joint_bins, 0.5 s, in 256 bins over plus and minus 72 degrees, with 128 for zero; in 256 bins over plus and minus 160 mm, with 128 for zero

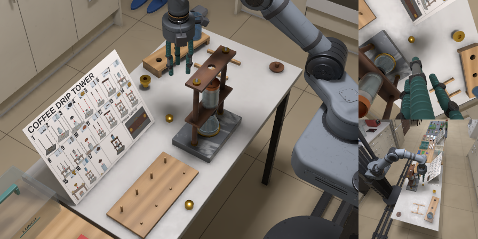R joints 34 -47 43 69 -23 81 -111, 626 19 222, -1 1 -100, 98 19 -1, 48. Torso joints 770. Base. Camera -72 1065 1369, 37 -56 -74, -83 -56 0

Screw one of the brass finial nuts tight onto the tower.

126 123 152 129 138 98 139 96 128 128 128 128
